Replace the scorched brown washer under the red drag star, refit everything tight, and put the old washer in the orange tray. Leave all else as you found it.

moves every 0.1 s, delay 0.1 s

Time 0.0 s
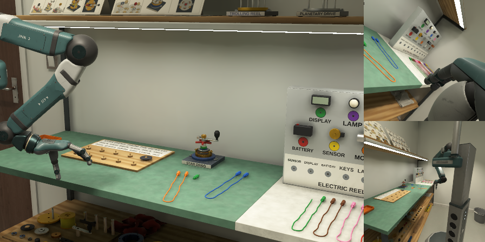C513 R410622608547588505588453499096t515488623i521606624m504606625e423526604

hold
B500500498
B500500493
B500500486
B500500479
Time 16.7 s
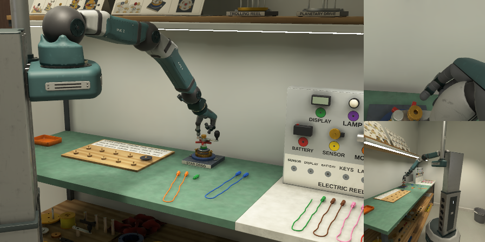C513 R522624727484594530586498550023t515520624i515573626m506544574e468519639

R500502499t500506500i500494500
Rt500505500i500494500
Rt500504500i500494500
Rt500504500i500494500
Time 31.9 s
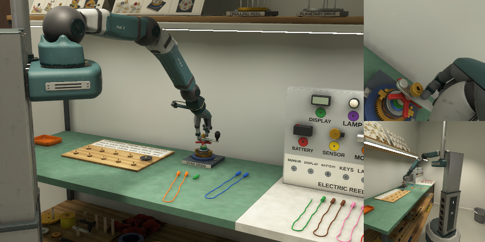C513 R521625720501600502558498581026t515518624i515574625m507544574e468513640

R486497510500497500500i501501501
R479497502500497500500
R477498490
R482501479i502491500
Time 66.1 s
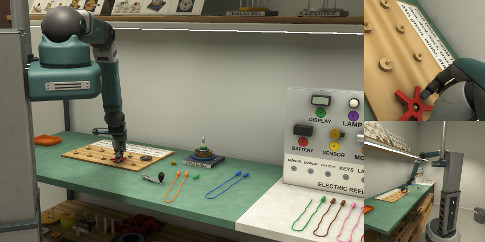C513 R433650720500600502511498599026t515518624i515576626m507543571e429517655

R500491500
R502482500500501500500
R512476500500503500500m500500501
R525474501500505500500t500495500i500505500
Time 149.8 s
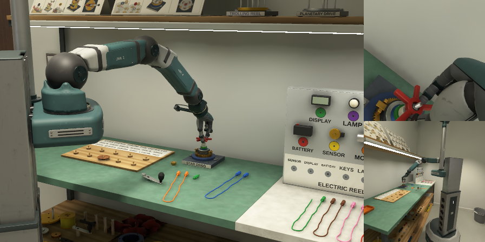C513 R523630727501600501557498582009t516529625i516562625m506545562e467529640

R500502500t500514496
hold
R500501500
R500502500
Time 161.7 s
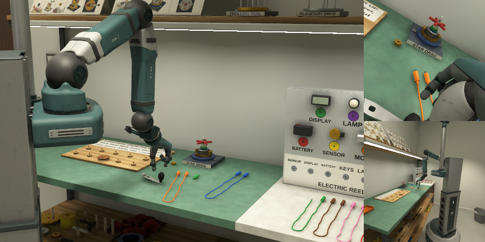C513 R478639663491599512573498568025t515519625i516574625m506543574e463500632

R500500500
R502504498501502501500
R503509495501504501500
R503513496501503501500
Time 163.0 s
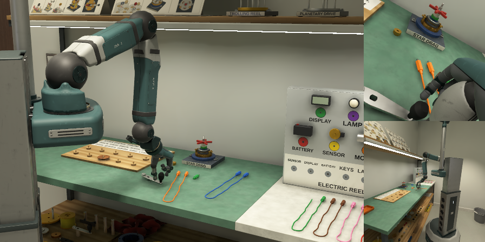C513 R479648662490599514576498565022t515521625i516573625m506543574e466509635

Rt500505500i500496500
Rt500504500
Rt500505500i500497500
Rt500505500i500496500
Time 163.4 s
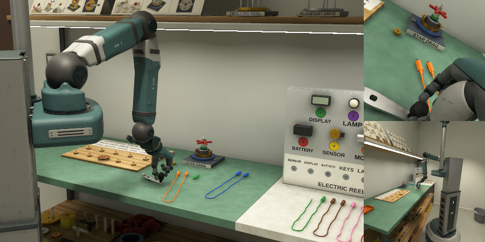C513 R479648662490599514576498565014t515527625i516569625m506543574e466509635

Rt500505500
Rt500504500i500496500
Rt500501500i499500500
Rt500505498i500495499m500500499
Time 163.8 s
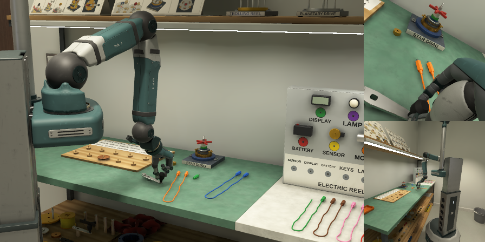C513 R479648662490599514576498565009t516531625i516566625m506543574e466509635

Rt500511496i501490497m500500497
R500499500t501514495i502486496
R500494500t501513496m500500497
R500488500m500500497
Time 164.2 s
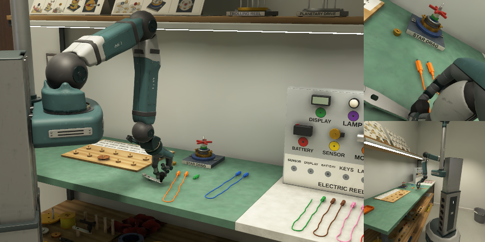C513 R479647662490599514576498565007t515533624i515565625m507543572e466509635

R500485499m500500497
R500486499i502487496m500500497
R500491500m500500497
hold
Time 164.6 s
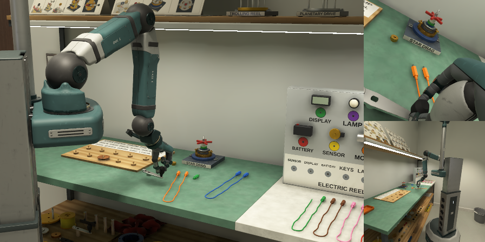C513 R479641662490599514576498565007t515532624i515565625m507543568e465503633

Rm500500497
hold
R501499501
R505496506500499499500m500501498
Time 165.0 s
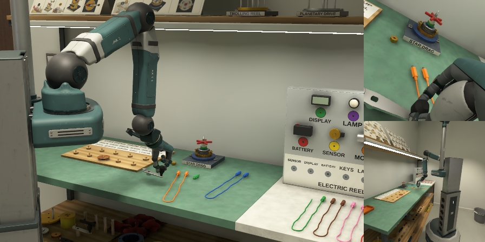C513 R479641662490599514576498565007t515532624i515565625m507544565e465502632

R512491512
R520485521499498498500
R528479530499497497500
R533475536498497497500
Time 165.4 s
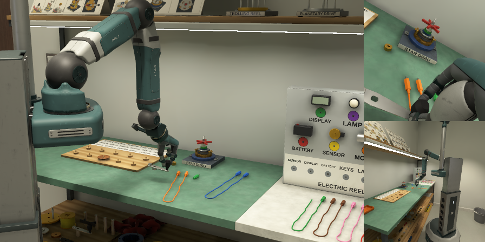C513 R486636669492599513574497567007t515532624i515565625m507544563e464499631

R537472539498496497500
R538471540498496496500
R538472540499496496500
R538472540499496496500
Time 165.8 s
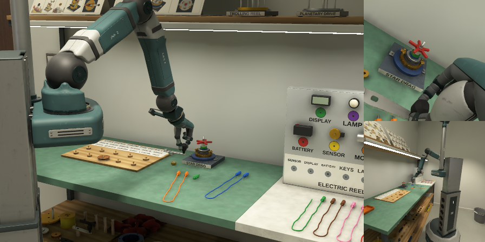C513 R502625686497599509570496572007t515532624i515565625m507544563e463494628

R538472541499496496500
R539477542499497496500
R540483541500498497500
R538491540500499498500
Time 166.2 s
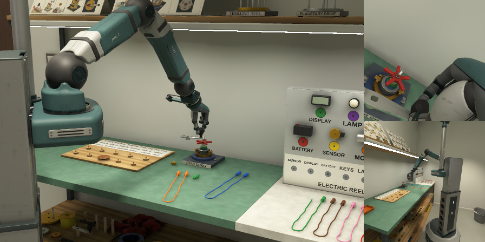C513 R520614705501600507565494575007t515532624i515565625m507544563e465497629

R535498537
R526501527
R517501518
R508501508
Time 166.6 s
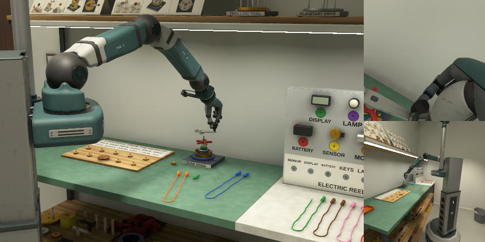C513 R533613719502600507565494576007t515532624i515565625m507544563e470511633

R503501502
hold
hold
R500503500
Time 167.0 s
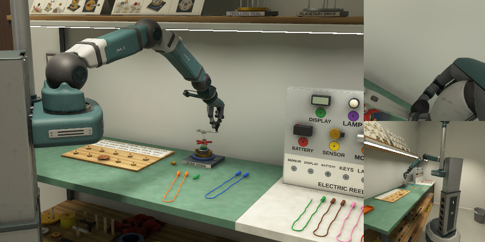C513 R534613720503600507565493576007t515532624i515565625m507544563e470515634

R501505501
R501506501
R500504500
R500503500
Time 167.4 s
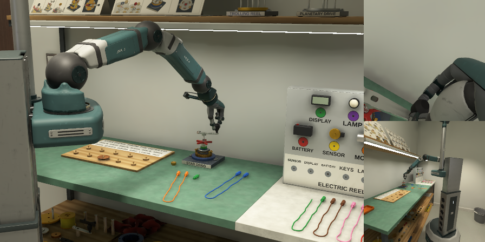C513 R535615720503600507565493576007t515532624i515565625m507544563e471517634

R500503500
hold
hold
hold
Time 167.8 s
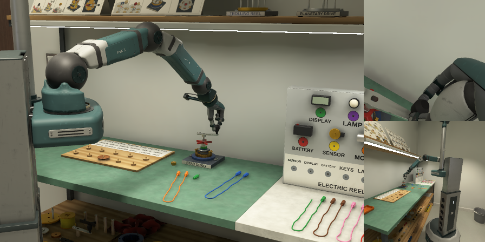C513 R535616720503600507565493576007t515532624i515565625m507544563e471518635

R500504500
R500508500
R500507500
R501504501
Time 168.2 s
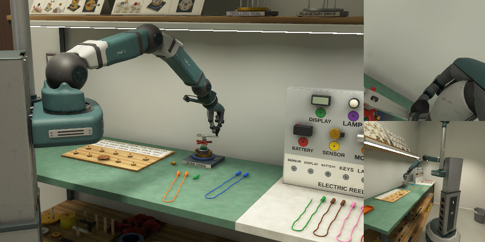C513 R535619720503600507565493576007t515532624i515565625m507544563e471519635

R500502500
R499501499
R499500498
R500500498
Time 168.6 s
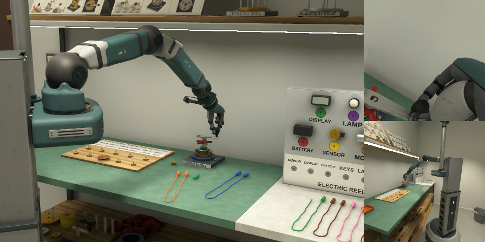C513 R535619720503600507565493576007t515532624i515565625m507544563e471520635

R500500498
hold
R500501500
R500501501
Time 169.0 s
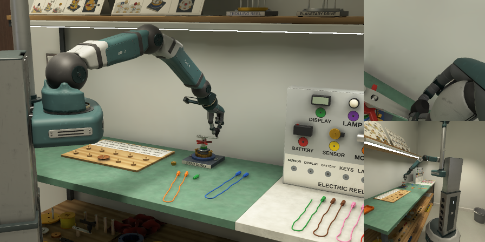C513 R535620720503600507565493575007t515532624i515565625m507544563e471520635

hold
hold
hold
R501502499
R502505499
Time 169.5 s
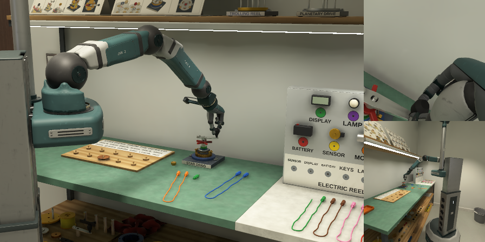C513 R535620720503600507565493576007t515532624i515565625m507544563e471520635

R502506499500501500500
R502505499t500509497i501490497
Rt500503499i500497499
Rt500499500i500501500
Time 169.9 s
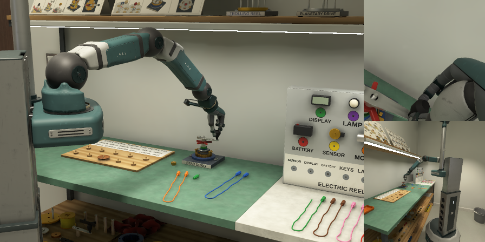C513 R535622720503600507566493575007t515532624i515565625m507544563e472522635

Rt500497500i500504500
Rt500495500i500505500
Rt500491500i500508500m500499505
Ri500504500m500500506
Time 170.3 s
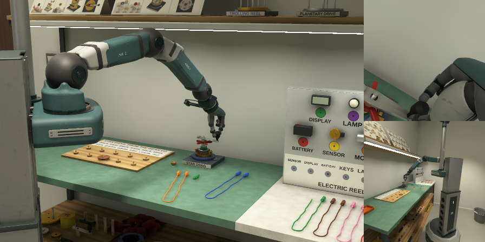C513 R535622720503600507566493575013t515529624i515568625m507544563e472522635

Rm500500506
R500499500m499500506
R500492500m499499505
R499484499500499500500
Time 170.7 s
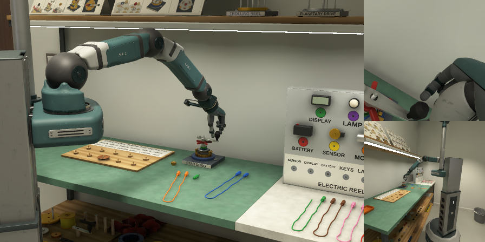C513 R535622720503600507566493575022t515522624i515573625m507544570e472522635

R492479499499497498500m500500502
R484480499497493497500t500498500i500502500
R476490500495490496500
R470501500495488495500
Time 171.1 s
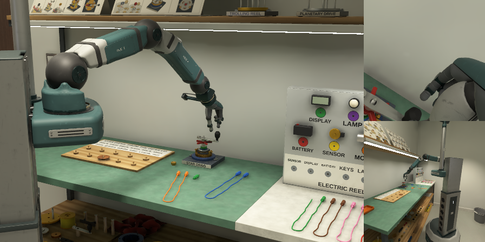C513 R532614719505600506561493579022t515521624i515573625m506543574e470514634

R470507499495487494500
R471508499494486494500
R471511499495486494500
R469513500496486494500
